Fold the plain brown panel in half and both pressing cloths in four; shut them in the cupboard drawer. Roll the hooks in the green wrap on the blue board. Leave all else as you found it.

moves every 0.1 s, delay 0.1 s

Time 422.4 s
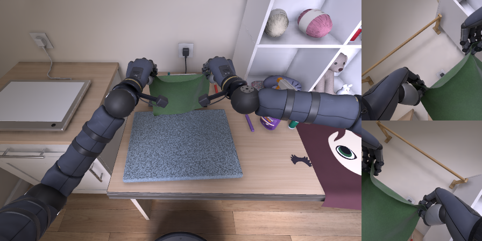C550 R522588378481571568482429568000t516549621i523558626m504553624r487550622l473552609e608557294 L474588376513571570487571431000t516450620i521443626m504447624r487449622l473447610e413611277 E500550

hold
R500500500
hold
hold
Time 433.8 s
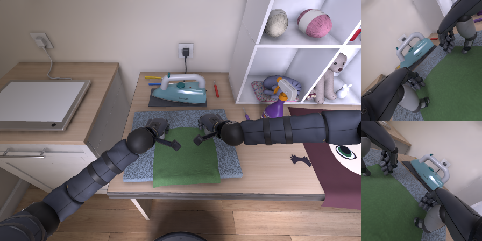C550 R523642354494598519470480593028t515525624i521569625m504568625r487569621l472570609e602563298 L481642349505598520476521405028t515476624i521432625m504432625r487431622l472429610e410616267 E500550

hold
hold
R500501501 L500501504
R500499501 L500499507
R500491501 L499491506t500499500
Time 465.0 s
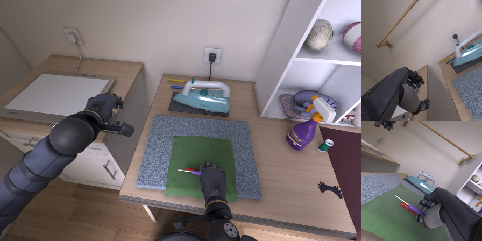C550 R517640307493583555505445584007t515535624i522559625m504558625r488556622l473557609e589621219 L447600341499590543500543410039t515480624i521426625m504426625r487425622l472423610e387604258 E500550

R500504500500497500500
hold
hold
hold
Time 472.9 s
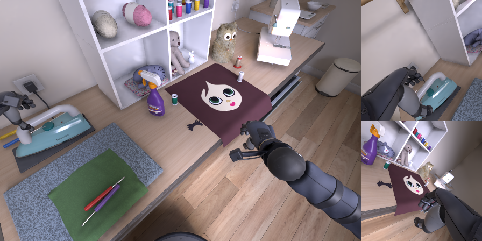C550 R555621331501594534505466594028t515525624i522568625m504568625r487569622l473571609e616602243 L378596336498597525538524410071t515496624i521410625m504410625r487410622l472409609e367582228 E500550

L458507502498492498500t500502500i500498500m500498500r500498500l500497499
L457506502498493498500
L457506502498494498500t500502500i500498500m500498500r500498500l500498499e496492503
L458506502498493498500t500502500m500498500
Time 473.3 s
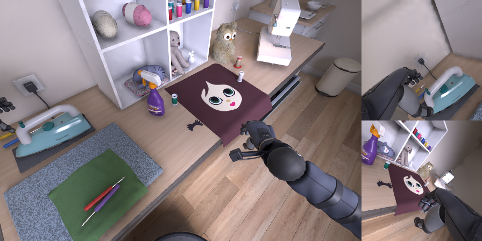C550 R555621331501594534505466594028t515525624i522568625m504568625r487569622l473571609e616602243 L360599336499598521548519414076t515498624i521408625m504408625r487407622l473406607e367582228 E500550

L458506503498493498500t500503500i500498500m500497500r500498500l500498499
L458506503498493498500m500498500
L457507502498493498500t500502500i500498500m500498500r500497500l499496498
L458507502498493498500
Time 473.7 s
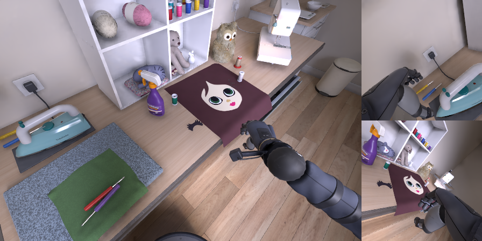C550 R555621331501594534505466594028t515525624i522568625m504568625r487569622l473571609e616602243 L342602337501598518557514419081t515502624i521406625m504405625r487405622l473406608e365578231 E500550

L460508504498493498500t500501500i500498500m500499500
L468518510498495498500m500499500
L476528515498496498500t500501500m500499500l499496498
L481533519498496498500
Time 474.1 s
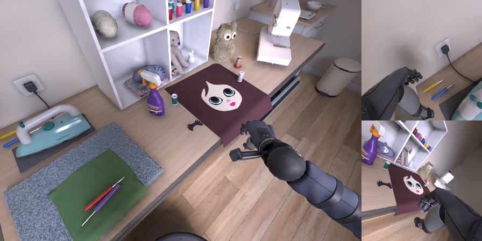C550 R555621331502594534505466594028t515525624i522568625m504568625r487569622l473571609e616602243 L324609340504599514565508424085t515503624i521403625m504404625r487403622l473406607e363573240 E500550

L483534520497496498500m500499500
L484534521497497498500
L485533520498498498500
L492533515499499499500
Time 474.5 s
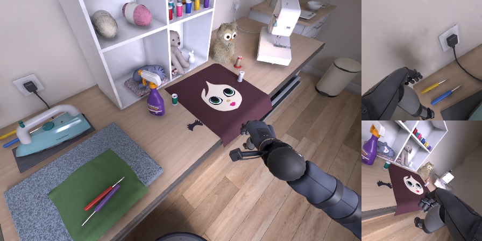C550 R555621331502594534505466594028t515525624i522568625m504568625r487569622l473571609e616602243 L317621347507599511569503427086t515504624i521403625m504403625r487403622l473406607e368578253 E500550

L500533509
L503533505
L502530504
L502519502
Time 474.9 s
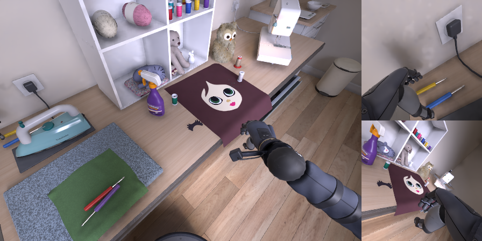C550 R555621331502594534505466594028t515525624i522568625m504568625r487569622l473571609e616602243 L315635351508599510569501428086t515504624i521403625m504403625r487403622l473406607e373582263 E500550

hold
L500500500
hold
hold
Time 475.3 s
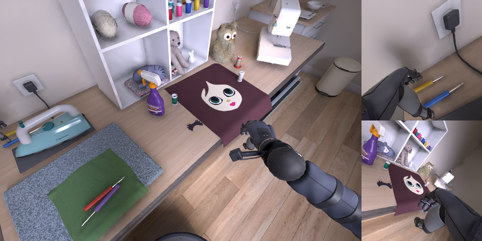C550 R555621331502594534505466594028t515525624i522568625m504568625r487569622l473571609e616602243 L316640352508599510569502428086t515504624i521403625m504403625r487403622l473406607e375584265 E500550

hold
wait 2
L501499500
hold
L500499500
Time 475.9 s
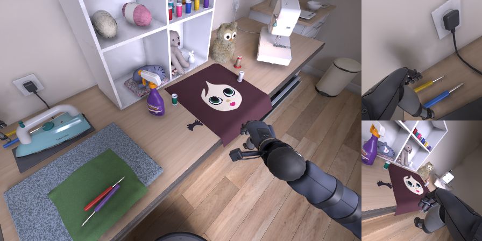C550 R555621331502594534505466594028t515525624i522568625m504568625r487569622l473571609e616602243 L316640352508599510569502428086t515504624i521403625m504403625r487403622l473406607e375584265 E500550

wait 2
L499505502
L499511504t500498500i500501500l499497499
L499514505t500499500m500501500
L499514505
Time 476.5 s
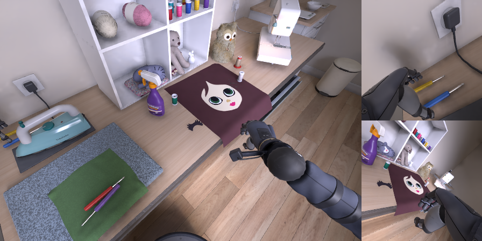C550 R555621331502594534505466594028t515525624i522568625m504568625r487569622l473571609e616602243 L315642353508599510569502428085t515503624i521403625m504403625r487403622l473405607e376584267 E500550

L499511503
L501508501
L500506499
L500506499
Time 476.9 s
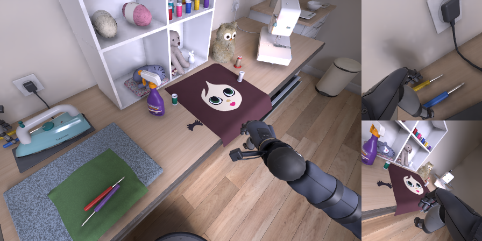C550 R555621331502594534505466594028t515525624i522568625m504568625r487569622l473571609e616602243 L315647354508599510569502428084t515502624i521404625m504403625r487403622l472403606e378583272 E500550

L500504500
hold
hold
hold
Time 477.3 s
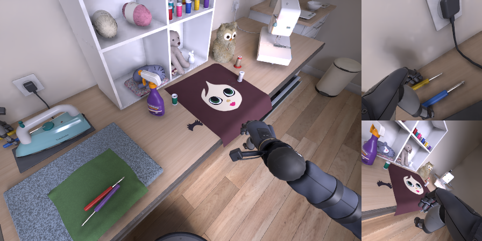C550 R555621331502594534505466594028t515525624i522568625m504568625r487569622l473571609e616602243 L315648354508599510569502428084t515502624i521404625m504403625r487403622l472403606e379583273 E500550

L500501500
L500503500
hold
hold
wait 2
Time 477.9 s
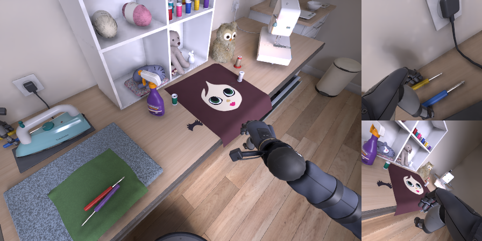C550 R555621331502594534505466594028t515525624i522568625m504568625r487569622l473571609e616602243 L315649354507599510569502428084t515502624i521404625m504404625r487403622l472403606e379583273 E500550

Lt500498500i500501500m500501500r500503500l500502501
L500500500t500492501i499504501m500502500r500506500l500505502
L500499500t500485501i499508501m500505500
Lt501479500i499511501m500507500r500504500l500503501
L501499499t501482499i500509500m500506500r500503500l500502501
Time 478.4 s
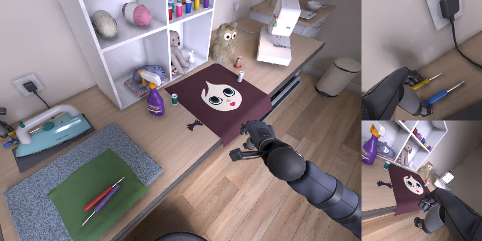C550 R555621331502594534505466594028t515525624i522568625m504568625r487569622l473571609e616602243 L315649354508599510569502428069t515492625i521410626m504407625r487408622l472408608e379583273 E500550

L502499498t501489499i500507499m500506500r500506500l500504501
L502500498t500492498i500508498m500509499
L502500497t499510500i501500499m500506500r500506500l500503500
L502499498
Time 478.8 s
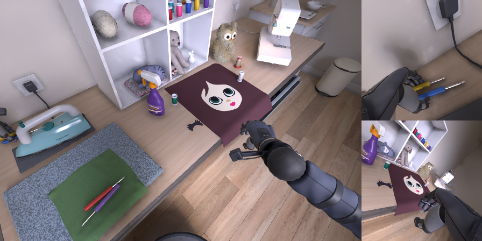C550 R555621331502594534505466594028t515525624i522568625m504568625r487569622l473571609e616602243 L316649353508599510569502428043t516477624i520421625m504416625r487414622l472412609e379584271 E500550

L502499498t499508501i500499501m500503501r500505500l500505500
L502500498t500501500
L502500497t500496500i500504500m500503500r500504500l500504500
L502500497i500502500m500501500r500503500l500504500
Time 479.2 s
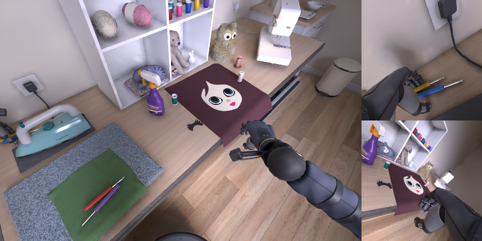C550 R555621331502594534505466594028t515525624i522568625m504568625r487569622l473571609e616602243 L317649352508599510569502428052t515487625i521420626m504420625r487420622l472417609e378586268 E500550

L502500498t500491499i500505499m500502499r500505500l500506500
L502500498t501485498i500508499m500505499
L502500498t500496500i500505500m500505500r500505500l500505500
L503500498i500503501m500504501
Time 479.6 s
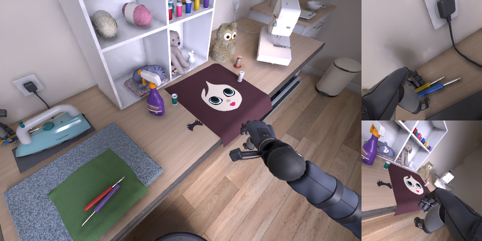C550 R555621331502594534505466594028t515525624i522568625m504568625r487569622l473571609e616602243 L318649351507599510569502428034t516475623i521427625m504424625r487424622l473423609e377587266 E500550

L503499498t499502501i500503501m500504501r500505500l500505500
L502499497t500499500i500503500m500505500l500503500
L502499498t500496499i500503499m500501499r500506500l500506500
L502500498t501489498i500506498m500502499r500506500l500505500
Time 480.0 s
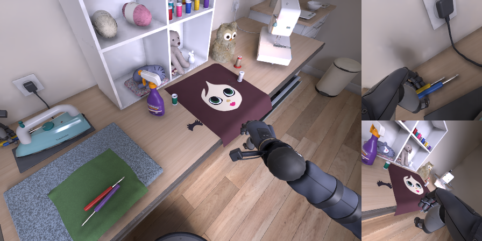C550 R555621331502594534505466594028t515525624i522568625m504568625r487569622l473571609e616602243 L319648350508599510569502428032t515476624i521430626m504429625r487430622l473428609e376588263 E500550

Lt500497500i500505500m500505500r500506500l500505500
Lt500499501i500503501m500504501r500506500l500505500
Lt500504501i500497501m500504501r500501500l500505500
Lt500503500m500505500l500505500
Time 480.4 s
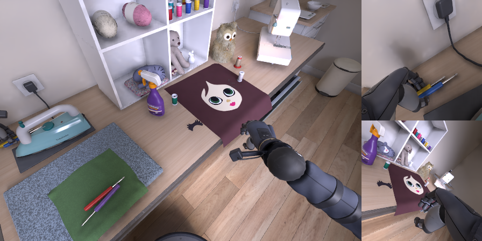C550 R555621331502594534505466594028t515525624i522568625m504568625r487569622l473571609e616602243 L319648350507599510569502428025t515473624i521434626m504433625r487436622l473435609e376588262 E500550

Lm500506500l500505500
Lm500506500l500505500
Lt500498500i500503500m500501500r500501499l500501500
Lt500489498i500507499m500501499r501502499l500498500
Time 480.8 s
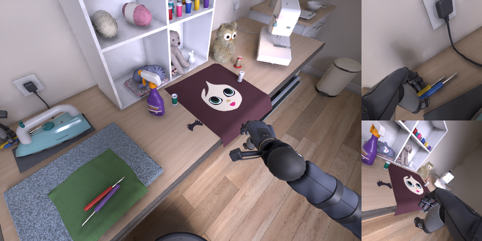C550 R555621331502594534505466594028t515525624i522568625m504568625r487569622l473571609e616602243 L319649350508599510569502428027t515477624i521430626m504439626r487435622l473441609e376588262 E500550

Lt501481496i500510498m500502498r501503499
Lt501480494i500510497m500506497
Lt501483495m500508497
Lt501482495i499511497m500510497l500502500
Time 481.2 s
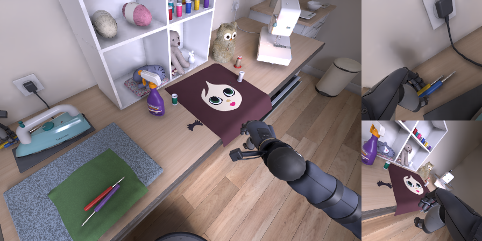C550 R555621331502594534505466594028t515525624i522568625m504568625r487569622l473571609e616602243 L319649350508599510569502428021t516471624i521435625m504436626r488437621l473438609e376588262 E500550

hold
Ll500501500
Li500510497
Lr500501500
hold
Lt500481494
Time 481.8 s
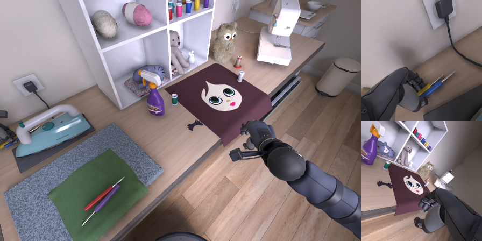C550 R555621331502594534505466594028t515525624i522568625m504568625r487569622l473571609e616602243 L319649350508599510569502428021t516472624i521435625m503438626r488438621l473440609e376588262 E500550

Lr500501500
hold
L500497499
L500494499r500502499
L500491500m501509496
L501491500
L500493500r500501500
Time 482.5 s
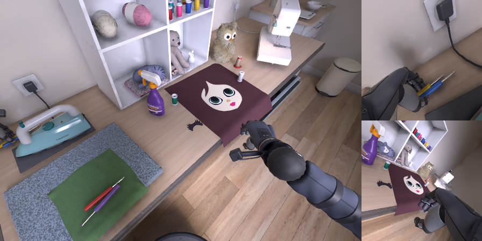C550 R555621331502594534505466594028t515525624i522568625m504568625r487569622l473571609e616602243 L319647350508599510569502428021t516472624i521435625m504438626r488439621l473440609e375587261 E500550

L500497500
hold
hold
hold
hold
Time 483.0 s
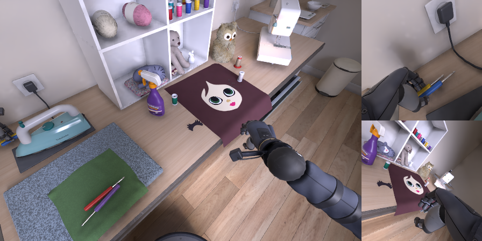C550 R555621331502594534505466594028t515525624i522568625m504568625r487569622l473571609e616602243 L319645350508599510569502428021t516472624i521435625m504438626r488439621l473440609e375587260 E500550

hold
Lt499481494r500502499
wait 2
Lr500501500
hold
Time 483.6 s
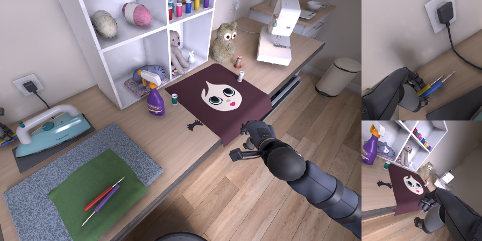C550 R555621331502594534505466594028t515525624i522568625m504568625r487569622l473571609e616602243 L319645350508599510569502428021t515472624i521436625m504438626r488439621l473440609e375587260 E500550

hold
Lr500502499
hold
hold
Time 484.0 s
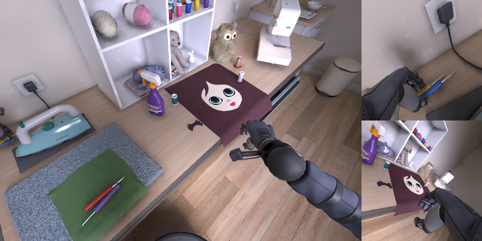C550 R555621331502594534505466594028t515525624i522568625m504568625r487569622l473571609e616602243 L319645350508599510569502428021t515472624i521436625m504438626r487439621l473440609e375587260 E500550

hold
hold
hold
hold
hold
hold
hold
Li500509497
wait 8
L499489499
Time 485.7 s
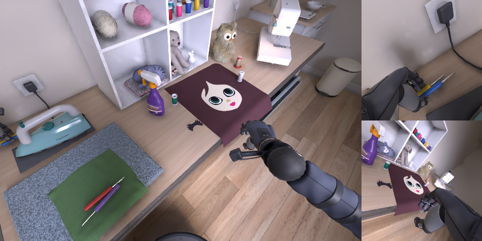C550 R555621331502594534505466594028t515525624i522568625m504568625r487569622l473571609e616602243 L319645350508599510569502428021t515472624i521436625m504438626r487439621l473440609e375587260 E500550

L498479497
L497473497
L498474497
L497474497
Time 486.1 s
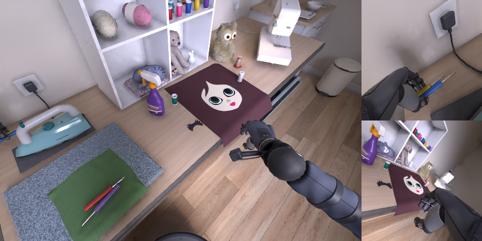C550 R555621331502594534505466594028t515525624i522568625m504568625r487569622l473571609e616602243 L318638349507599510569502428021t515472624i521436625m504438626r487439621l473440609e372585258 E500550

L498474496e491487493
L501470493
L505466488
L507464485
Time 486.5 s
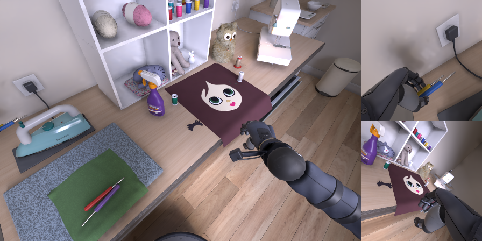C550 R555621331502594534505466594028t515525624i522568625m504568625r487569622l473571609e616602243 L318627347507599510569502428021t515472624i521436625m504438626r487439621l473440609e369580254 E500550

L508464485
L508464486
L509467485
L517478484e496494478
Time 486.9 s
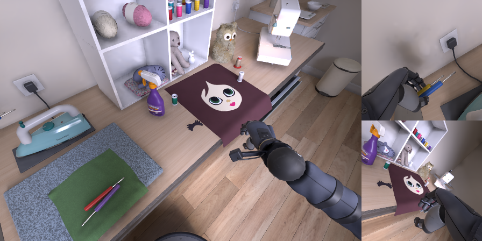C550 R555621331502594534505466594028t515525624i522568625m504568625r487569622l473571609e616602243 L321611341507599510569502428021t515472624i521436625m504438626r487439621l473440609e364572244 E500550

L525491482500500500500e501510477
L527498480i499508498e505520476
L527497479501500501500e507522477
L527497479
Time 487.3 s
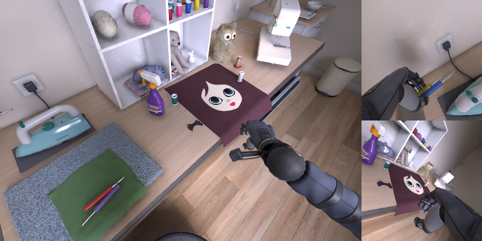C550 R555621331502594534505466594028t515525624i522568625m504568625r487569622l473571609e616602243 L330605334507599510569503428021t515472624i521436625m504438626r487439621l473440609e363573234 E500550

L528497479
L528497480500500500500
L528499481501500501500
L531505485
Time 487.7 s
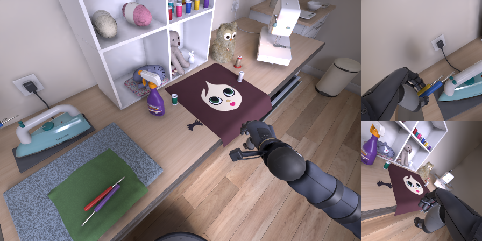C550 R555621331502594534505466594028t515525624i522568625m504568625r487569622l473571609e616602243 L342603325505599512569505428021t515472624i520435625m504438626r487439621l473440609e367582225 E500550

L535510490
L537512493499499499500
L537513493e506508492
L537513493m501510496e506507492
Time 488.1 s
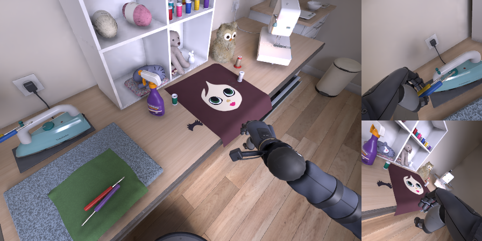C550 R555621331502594534505466594028t515525624i522568625m504568625r487569622l473571609e616602243 L356606320505599512570506429021t515472624i520435625m504438626r487439621l473440609e371589220 E500550

L537513493500499500500e506508494
L537512493e506508496
L537513493e506508497
L537513493e506507498
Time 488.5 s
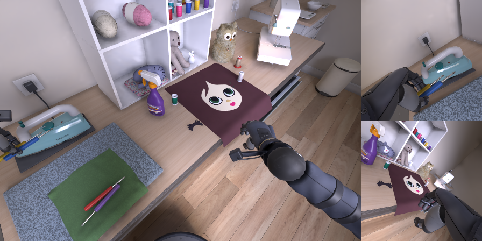C550 R555621331502594534505466594028t515525624i522568625m504568625r487569622l473571609e616602243 L372612316504599513571506430021t515472624i520435625m505438626r487439621l473440609e374592217 E500550

L537513492500499499500e506507500
L537512493
L535511494
L522507496
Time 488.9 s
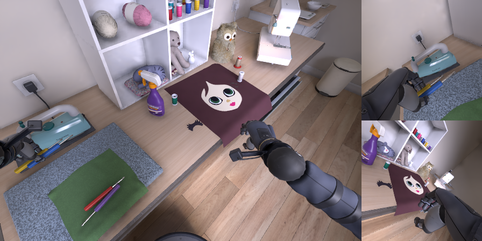C550 R555621331502594534505466594028t515525624i522568625m504568625r487569622l473571609e616602243 L388618313505599513572506431021t515472624i520435625m505438626r487439621l473440609e377596217 E500550

hold
hold
hold
hold
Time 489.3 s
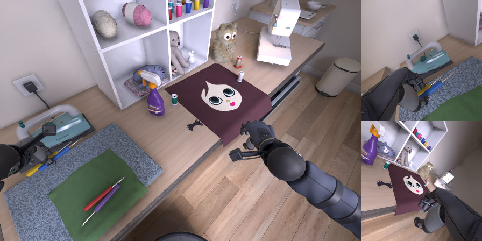C550 R555621331502594534505466594028t515525624i522568625m504568625r487569622l473571609e616602243 L393620312505599513572505431021t515472624i520435625m505438626r487439621l473440609e378597218 E500550

Lt499481495
hold
Lt499481494
hold
